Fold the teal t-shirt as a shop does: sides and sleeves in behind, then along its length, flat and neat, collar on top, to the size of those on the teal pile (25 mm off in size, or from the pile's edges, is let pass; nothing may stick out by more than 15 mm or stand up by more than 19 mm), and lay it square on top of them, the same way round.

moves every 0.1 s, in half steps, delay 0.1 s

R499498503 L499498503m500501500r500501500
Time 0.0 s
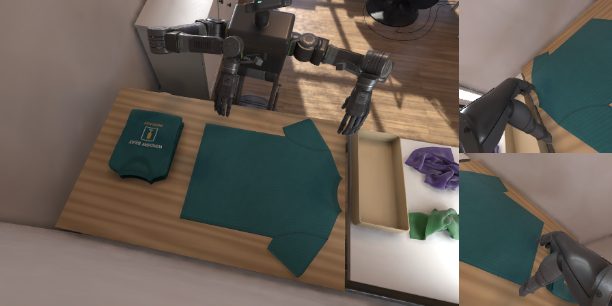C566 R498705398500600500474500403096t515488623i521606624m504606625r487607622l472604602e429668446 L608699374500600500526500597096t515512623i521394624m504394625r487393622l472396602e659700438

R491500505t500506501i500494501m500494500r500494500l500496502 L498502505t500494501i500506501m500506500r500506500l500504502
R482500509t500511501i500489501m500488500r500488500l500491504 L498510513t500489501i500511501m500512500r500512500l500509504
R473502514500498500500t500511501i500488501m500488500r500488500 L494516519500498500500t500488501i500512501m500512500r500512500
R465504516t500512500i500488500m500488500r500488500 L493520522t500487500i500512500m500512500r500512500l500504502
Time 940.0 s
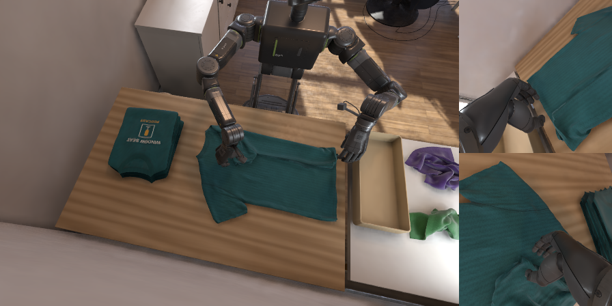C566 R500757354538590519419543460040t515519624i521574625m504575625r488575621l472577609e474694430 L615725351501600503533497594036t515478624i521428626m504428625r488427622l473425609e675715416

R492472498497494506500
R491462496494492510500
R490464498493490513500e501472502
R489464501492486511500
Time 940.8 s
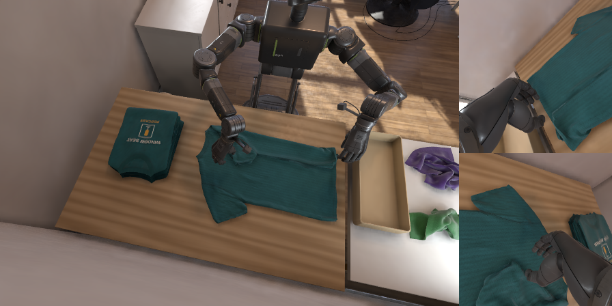C566 R495744353524596517424529441040t515519624i521574625m504575625r488575621l472577609e471686432 L615725351501600503533497594036t515478624i521428626m504428625r488427622l473425609e675715416

R485464506492476506500
R487464505492474506500
R488468507492474506500
R488472507490476507500
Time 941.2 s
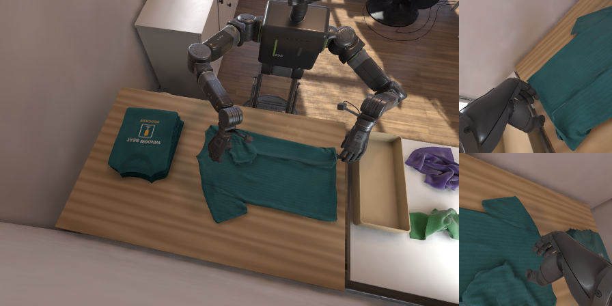C566 R492736354514598514437520425040t515519624i521574625m504575625r488575621l472577609e465682437 L615725351501600503533497594036t515478624i521428626m504428625r488427622l473425609e675715416

R488474507492478506500
R488480507492478506500
R489484506492478506500e483492518
R489488506494482506500
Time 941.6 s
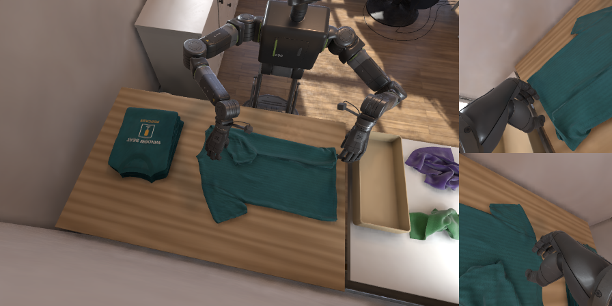C566 R489732354507599510450512414040t515519624i521574625m504575625r488575621l472577609e460681442 L615725351501600503533497594036t515478624i521428626m504428625r488427622l473425609e675715416

R491490505494484506500
R493494504495486503500
R494496506495488503500
R496498505496492502500
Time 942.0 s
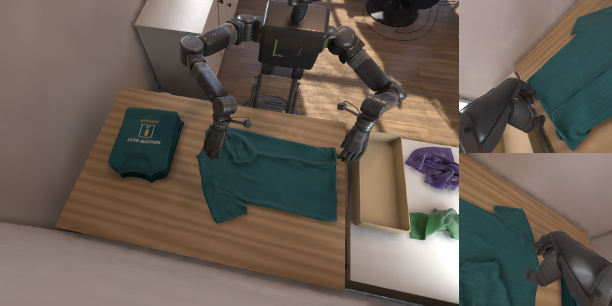C566 R488731354504600507458508409040t515519624i521574625m504575625r488575621l472577609e458681444 L615725351501600503533497594036t515478624i521428626m504428625r488427622l473425609e675715416

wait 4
R501498502
hold
hold
hold
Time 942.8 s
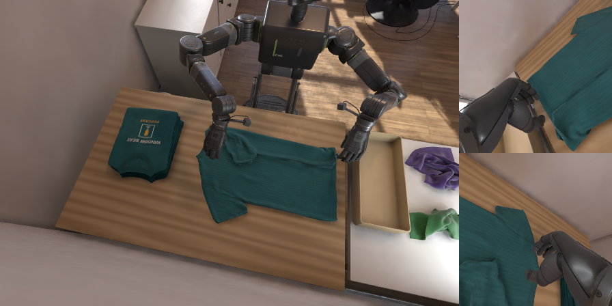C566 R487731355503600506461507408040t515519624i521574625m504575625r488575621l472577609e457681445 L615725351501600503533497594036t515478624i521428626m504428625r488427622l473425609e675715416

R508502502500496500500t500505500i500496500m500495500r500495500l500496500
R515504503500490500500
R522506502498486501500i500496500m500495500l500495500
R523508501498484501500t500504500i500496500m500495500r500496500l500495500
R526510502498484501500t500504500i500496500m500496500r500496500l500495500
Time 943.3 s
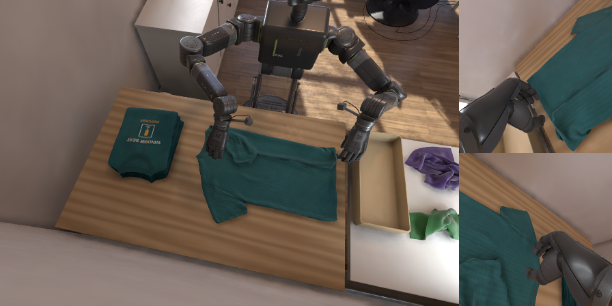C566 R490732355502600506466506406032t515524624i521570625m504570625r488571621l472573609e457682444 L615725351501600503533497594036t515478624i521428626m504428625r488427622l473425609e675715416

R527512504497482499500t500504500i500496500m500497500r500496500
R529514503497480499500t500507498m500498499
R530518502497478499500t500501500i500499500m500499500
R535520502496476500500t500505499i500498500m500498500e505506493
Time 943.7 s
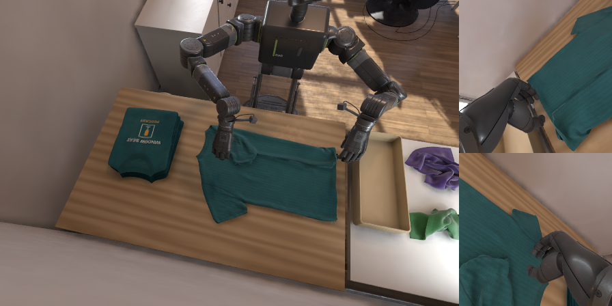C566 R497736355501600505481505402021t515530624i521566625m504565625r488566621l472568609e457685443 L615725351501600503533497594036t515478624i521428626m504428625r488427622l473425609e675715416

R533522503496478500500t501510497i500494498m500497499
R534524505497478499500t500501500i500499500m500499500
R536528504497476499500t499495502i500502501m500502501
R536528504496474500500t499492502m500502501
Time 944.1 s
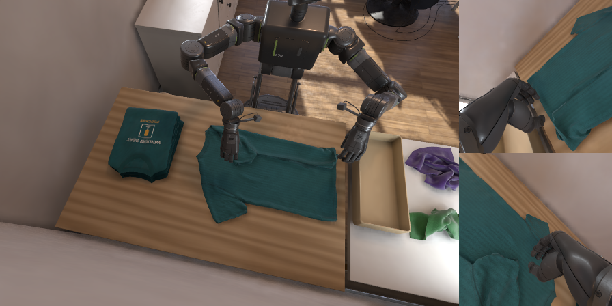C566 R504741355501600503496503400011t516536622i521562624m504563624r488566621l472568609e458686443 L615725351501600503533497594036t515478624i521428626m504428625r488427622l473425609e675715416

R534528505496476502500
R534530505498476501500
R536530504497478499500
R536530504499480498500
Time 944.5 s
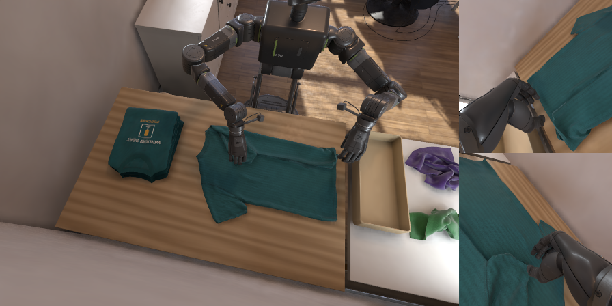C566 R511747355499600501515501401022t515528624i521565626m504565625r488566621l472568609e459690441 L615725351501600503533497594036t515478624i521428626m504428625r488427622l473425609e675715416

R536530504500484500500
R530532505500486500500
R522532504499486498500
R511532503499492498500e506512494
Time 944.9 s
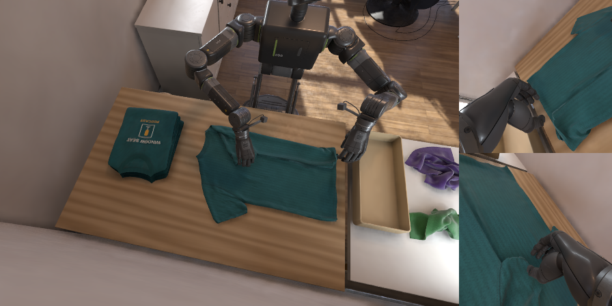C566 R519755355500600500528500404022t515528624i521565626m504565625r488566621l472568609e461694438 L615725351501600503533497594036t515478624i521428626m504428625r488427622l473425609e675715416

R504530503500496500500
R499526503
R499524503
R499514503
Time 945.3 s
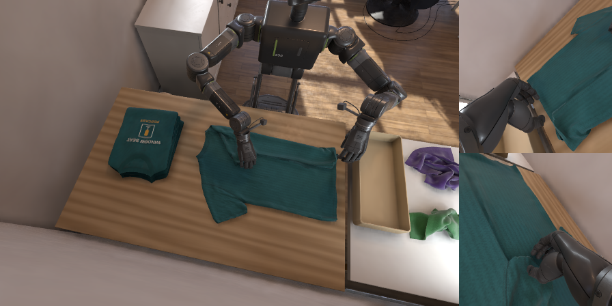C566 R520762356500600500532500405022t515528624i521565626m504565625r488566621l472568609e462698437 L615725351501600503533497594036t515478624i521428626m504428625r488427622l473425609e675715416

hold
hold
Rt500502500i500496500m500497500r500498500l501497500
R497498504t500505500i500494500m500495500r500496500l501494500
